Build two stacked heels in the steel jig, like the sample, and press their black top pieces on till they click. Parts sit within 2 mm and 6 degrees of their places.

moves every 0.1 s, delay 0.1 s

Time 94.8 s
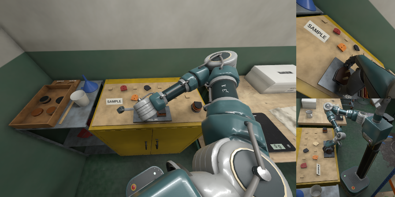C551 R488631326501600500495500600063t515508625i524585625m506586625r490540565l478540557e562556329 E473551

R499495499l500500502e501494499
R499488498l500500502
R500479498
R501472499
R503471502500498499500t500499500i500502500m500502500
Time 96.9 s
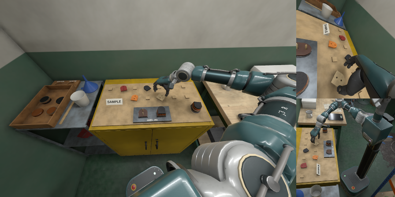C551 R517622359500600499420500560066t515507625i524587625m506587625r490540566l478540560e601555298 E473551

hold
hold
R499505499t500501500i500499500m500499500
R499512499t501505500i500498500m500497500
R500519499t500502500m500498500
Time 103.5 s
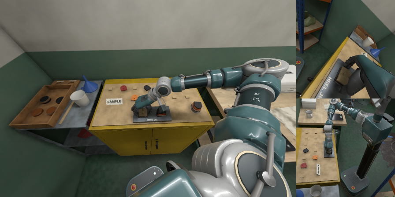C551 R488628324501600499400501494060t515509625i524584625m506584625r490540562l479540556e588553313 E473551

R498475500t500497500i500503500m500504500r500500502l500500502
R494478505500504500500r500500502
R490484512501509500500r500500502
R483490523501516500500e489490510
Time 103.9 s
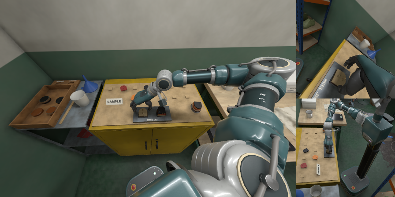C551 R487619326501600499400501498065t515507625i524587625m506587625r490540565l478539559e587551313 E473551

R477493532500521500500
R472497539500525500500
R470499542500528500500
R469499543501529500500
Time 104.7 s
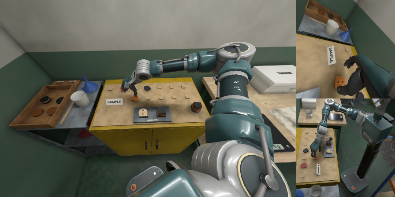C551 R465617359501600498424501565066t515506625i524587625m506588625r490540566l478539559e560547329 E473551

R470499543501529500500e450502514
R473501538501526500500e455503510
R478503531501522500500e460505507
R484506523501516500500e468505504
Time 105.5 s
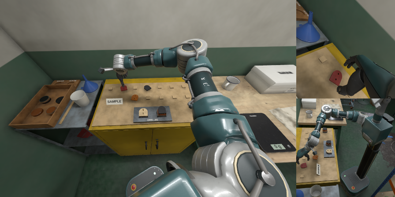C551 R449620382501600499467501594066t515506625i524587625m506588625r490540566l478539559e535549334 E473551

hold
hold
R500500498m500499500
R500505499t500502500i500499500
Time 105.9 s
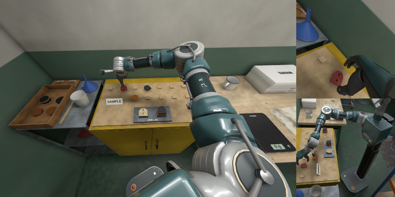C551 R449622383500600499468501595066t515506625i524587625m506588625r490540566l478539559e533550334 E473551

R500512499t501509500i500496500m500496500r500500499l501500499
R500518499t500501500i500499500m500499500r500500501l501500500
R500520498t500509500i500495500m500495500r500500499l500500499
R500520498t500498500i500499500m500499500r500500501l500500501
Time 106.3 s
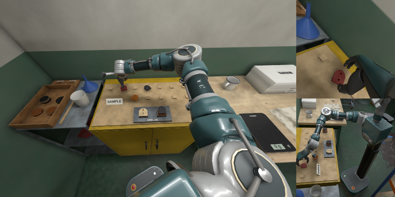C551 R449628383500600499468501595059t515511625i524585625m506585625r490540566l479539559e533553334 E473551

R500517498
R500512499i500502500
R499506499t500502500i500497500m500497500
R499503498t500509500i500491500m500491500
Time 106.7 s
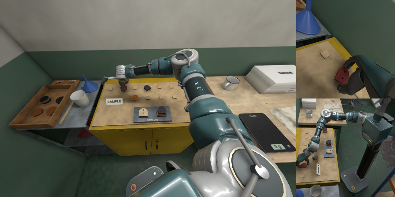C551 R449634383500600499468501595059t515510625i524584625m506584625r490540566l479539560e532557334 E473551

R499502498t500511500i500488500m500488500
Rt500511500i500490500m500490500
Rt500507499i500499499m500499499r500500499l500500499
R500500498t501519497i499495499m500495498r500500497l500500497
Rt502529492i498490497m499490496l501500497
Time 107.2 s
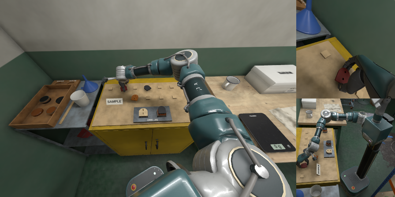C551 R449635383500600499468501595047t515514625i524576626m506576626r490540566l479539560e532557335 E473551

Rt502528493i498487498m499488496r500500497
Rt503529493i498483497m499484496r500500497l501501498
R500494499t502528493l501500498e499494500
R500485499i499483497m500484496r500500497l500500498
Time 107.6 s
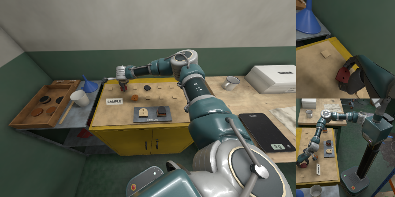C551 R449635383500600499468501595045t515517624i523577625m505577625r490540562l479540556e532557334 E473551

R500473498r500500497l500500498
R501465497
R503464494r500501497l500501498
R507472488500502500500
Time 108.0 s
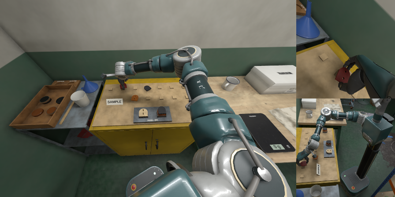C551 R449625382500600500468500595045t515517624i524577625m506577625r490540559l479540554e535551334 E473551

R514481478500503500500e516486498
R521487467500504500500r500501499l500501498
R528492457500506499500
R532497450499507499500
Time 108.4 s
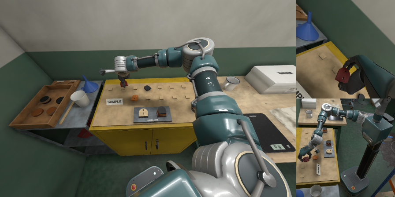C551 R456617372500600500472500596045t515517624i524577625m506577625r490541557l478541552e545546333 E473551

R534499447499507500500r499501499e532496493
R535501446500507500500e530496492
R535500446500507499500e527498492
R535501446499507499500e524502492
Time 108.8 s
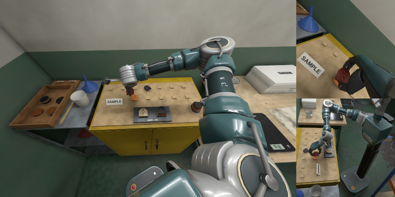C551 R471616351500600500482500598045t515517624i524577625m506577625r490542556l478542551e557544330 E473551

R533501450499507499500e521503493
R529502456499506499500e516504494
R523504464499505499500e511506496
R517507473499504499500e508506498
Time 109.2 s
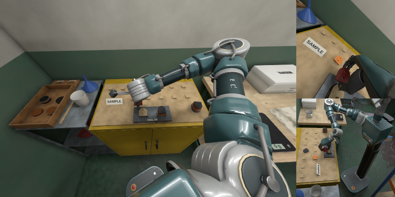C551 R482616334500600500491500600045t515517624i524577625m506577625r490542556l478542551e562545328 E473551

R511510481e503507499
R506511489500501500500e501506499
R503509494500501500500
hold
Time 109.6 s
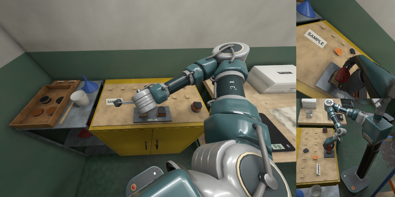C551 R488620326501600499494501600045t515517624i524577625m506577625r490542556l478542551e564548328 E473551

hold
hold
R499500499
R499502499500499500500
R499504499
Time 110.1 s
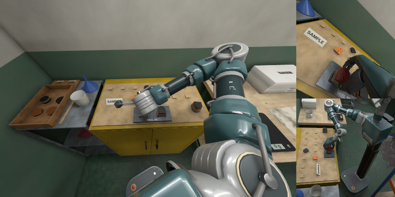C551 R488621326501600499495501600045t515517624i524577625m506577625r490542556l478542551e564548328 E473551

R500505499
R500505498
R500505498
R499504499
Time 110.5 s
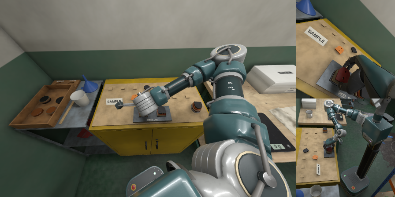C551 R488623326501600499494501600045t515517624i524577625m506577625r490542556l478542551e564550328 E473551

R499504499
R500505499
R500505498
R500505498
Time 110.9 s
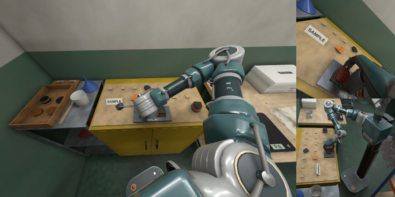C551 R488626326501600499494501600045t515517624i524577625m506577625r490542556l478542551e563551328 E473551

R499504498
R499504499t500515497i499492499m500492498
Rt500501500i500499500m500499500
R499501499t500499500i500501500m500501500
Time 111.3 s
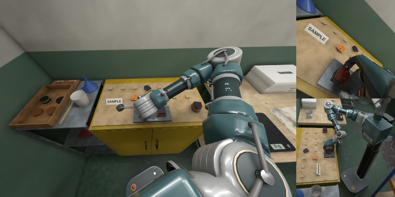C551 R488627326501600499494501600046t515516624i524577625m506577625r490542556l478542551e563552328 E473551

Rt500499500i500502500m500502500
Rt500499500i500503500m500503500
R500500498t500498500i500503500m500503500
Rt500493500i500506500m500506500r500500503l500499503
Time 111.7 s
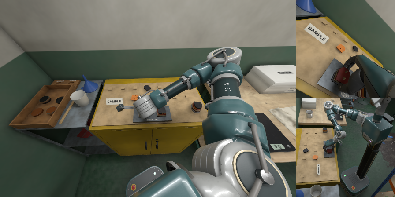C551 R488628326501600499494501600051t515514625i524580625m506580625r490542556l478542551e563552329 E473551

Rt500495500i500504500m500504500r500499504
Rt500497500r501497504l501498506
R499496499r500499505l500499504
R499491499r500500504l500500503
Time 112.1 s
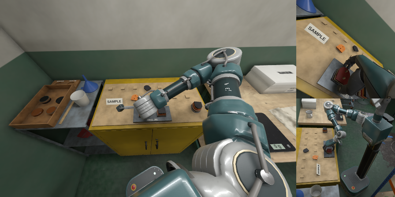C551 R488628326501600499494501600060t515509625i524584625m506584625r490540560l478540555e563552328 E473551

R499484499t500501500r500500504l500500502
R499480499t500500499r500500502e504488497
R498480501500497500500t500500499r500500502l501500501e508486496
R497483504500493500500t500499500l501500501
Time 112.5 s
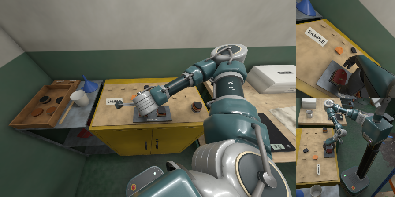C551 R488621326501600499494501600060t515509624i524584625m506584625r490540565l478540558e564549328 E473551

R495488509500487500500
R492492514501481500500t500500501r500500501
R490495519501476500500l500499501
R488497521500472500500
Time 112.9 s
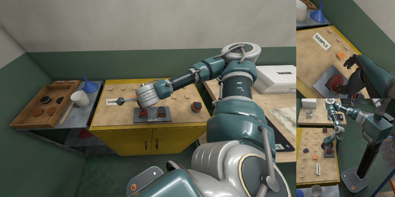C551 R485618332501600499468501595060t515509625i524584625m506584625r490540566l479540559e571547324 E473551

R488499523500470500500
R487500523500470501500
R487500523500470501500e506495495
R487499523500470500500
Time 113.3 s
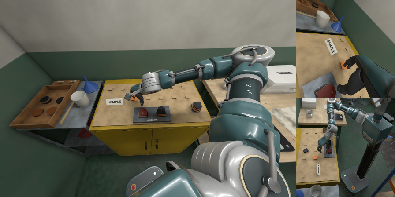C551 R480618341501600499436502577060t515509625i524584625m506584625r490540566l478539560e576547321 E473551

R487499523500470500500
R487500523500470501500
R488500522501472501500
R490501519501475501500
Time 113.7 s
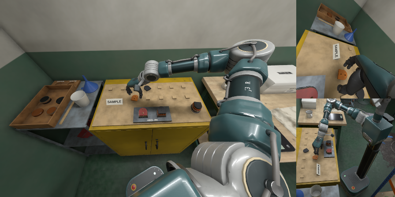C551 R475617351501600499410501543060t515509625i524584625m506584625r490540566l478539560e574544322 E473551

R492504513501480501500
R493507509500485501500
R496510505500490500500
R498512502
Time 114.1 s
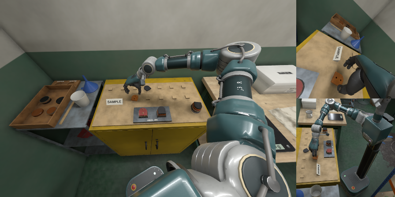C551 R472620357500600499402500518060t515509625i524584625m506584625r490540566l478539560e569546325 E473551

R499510500501498500500
hold
hold
R499500498t500499500i500499500
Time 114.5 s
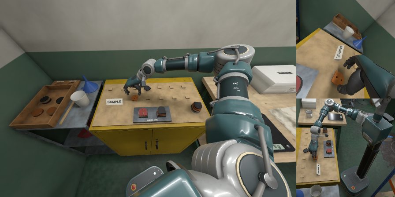C551 R472623358500600500401500515060t515509625i524584625m506584625r490540566l478539560e568549326 E473551

R499506498t500501500m500499500
R500512498t500508500i499496500m500496500r500500498l501501499
R500518498t500500499i500499500m501500500r500499500l501500500e496505502
R500521498t500508499i499495500m500496499r500500499l500500499
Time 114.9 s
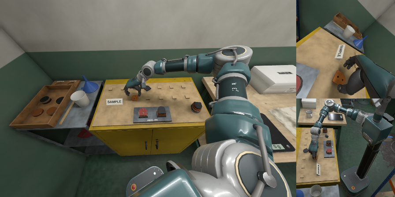C551 R472626357500600500401500515055t515512625i524582625m506582625r490540565l479539559e567550326 E473551

R499520499t500499500i501500500m500499500r500500501l500500501
R500517499i500501500m500499500
R500512498i500502500
R499507498t500503500i500497500m500498500
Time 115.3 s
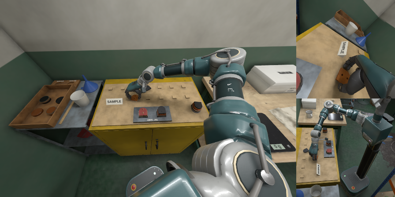C551 R472634357500600500401500515054t515513625i524582625m506581625r490540566l479539560e565553327 E473551

R499503498t500509500i500490500m500492500
R500502498t500512500i500488500m500488500
Rt500511500i500489500m500489500
R500500498t501507498i499498499m500499499r500500499l500500499
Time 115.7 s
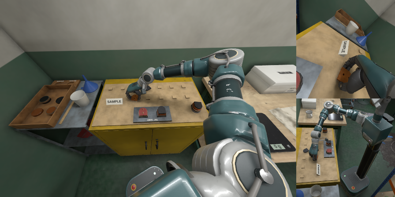C551 R472635357500600500401500515042t515517625i524574626m506575626r490540566l479539560e565553327 E473551

Rt502519495i499495498m500496497r500500497l500500497
Rt503530492i498490497m500491496l501500497
R499498499t503527492i499487497m499489496r500500497
R499489498t502527493i499484497m499485496r500500497l501501498
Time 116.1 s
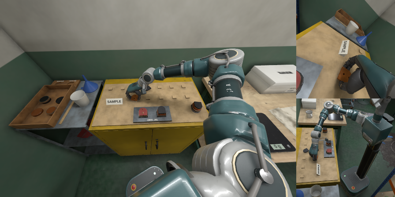C551 R472635357500600499401500515040t515521624i524575625m506576625r490540563l479539557e565553327 E473551

R499479498l501500498
R500469498r500500497l500500498e505486497
R501464496t502528492i498485497r500500497l500500498
R504468488500498500500
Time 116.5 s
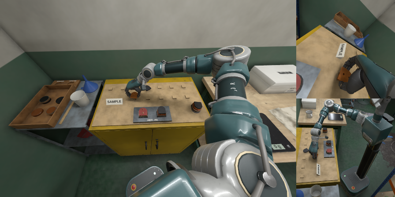C551 R472626357500600500401500515040t515520624i524574625m506575625r490540561l479540555e566550327 E473551

R509477477500496499500m500487496r500501497l500501498
R517485462500493499500
R523490450500492500500
R525496445500491500500r500501499l500501498e533503478
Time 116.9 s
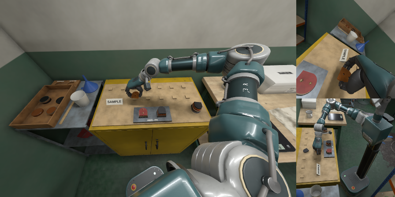C551 R477618346501600500400501508040t515520624i524575625m506575625r490541558l479541553e574547322 E473551

R523500448499491500500e529504479
R518505458499493500500
R513509469500495500500r499501499
R507511481500497500500
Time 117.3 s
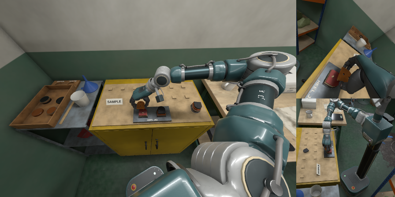C551 R486618328500600500400500498040t515520624i524575625m506575625r490542557l478541551e586549314 E473551

R504510489499498499500
R501506495
hold
hold
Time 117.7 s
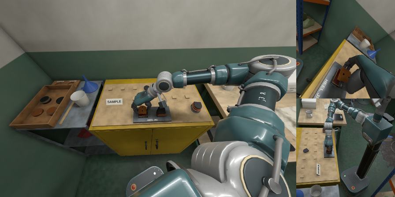C551 R488622324501600499400500495040t515520624i524575625m506575625r490542556l478542551e588550312 E473551

hold
R500501498
R501502499
R502504499
R501505499
R500505498
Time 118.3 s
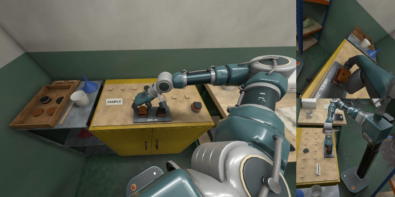C551 R488623324501600499400501495040t515520624i524575625m506575625r490542556l478542551e588551312 E473551

R499505498
R499505499
R499505499
R500504498t501514498i499492499m500493499
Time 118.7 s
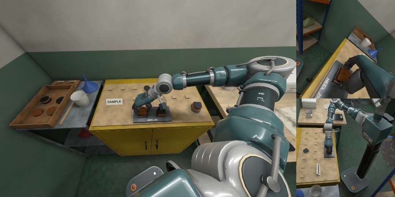C551 R488625324500600499400500495040t515520624i524575625m506575625r490542556l478542551e588551313 E473551

R500503498t499500500i500499500m500499500
Rt500499500i500501500m500501500
Rt500499500i500502500m500502500
R500501499t500499500i500502500m500502500
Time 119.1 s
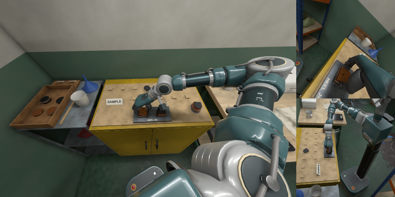C551 R488626324500600499400500495044t515518624i524576625m506576625r490542556l478542551e588552313 E473551

Rt500498500i500503500m500503500
Rt500494500i500506500m500506500r500500503l500499503
Rt500495500i500506500m500506500r500499504
Ri500503500m500503500r501497504l501498506
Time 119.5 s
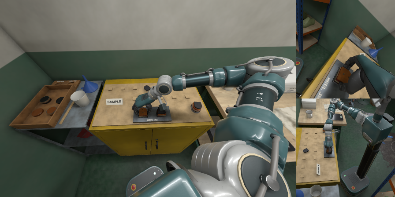C551 R488627324501600499400500495052t515514625i524581625m507581625r490542558l478541552e588552313 E473551

R499497498i500499500m500499500r500499505
R499493498l500500503
R499489499t501500500r500500504l500500502
R499485500r500500502l500500502
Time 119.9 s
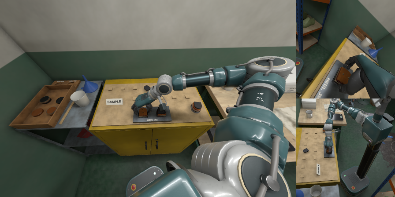C551 R488625324501600499400500495055t514512625i524581625m507582625r490540563l479539557e588552312 E473551

R500484503500498500500t500498500i500502500m500502500r500500502
R501485509500496500500t500498500r500500502
R502488520500493499500l501500501
R503492532500490499500i500501500e490495508
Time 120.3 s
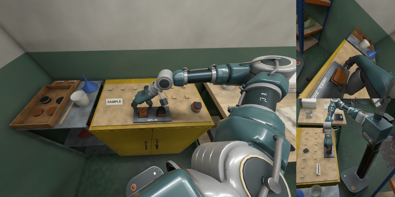C551 R488620326500600499400500492057t515511625i524582625m507583625r490540565l478539559e589551312 E473551

R503495541500486500500e486496512
R504497548500484501500
R505499551500483500500
R505500552500483500500
